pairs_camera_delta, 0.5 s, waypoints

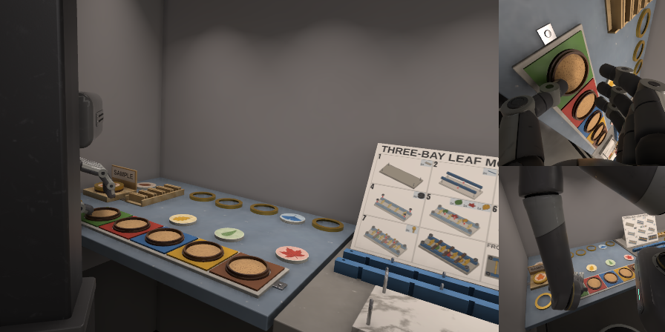R -416 88 950, 54 68 50, 66 -71 25, 46, tips 0 -34 176, 30 35 178, 0 35 178, -30 35 178. Base. Camera 358, 7 -98 -19

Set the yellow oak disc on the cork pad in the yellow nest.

position x=+152 y=+5 z=+30 rotation rx=-18.2 ry=-23.6 rz=+17.8 grip=+16 thumb thumb_x=+0 thumb_y=-8 thumb_z=+0 index index_x=+0 index_y=+7 index_z=+0 middle middle_x=+0 middle_y=+7 middle_z=+0 ring ring_x=+0 ring_y=+7 ring_z=+0 | base forward=+0 left=+0 turn_left=+0.0
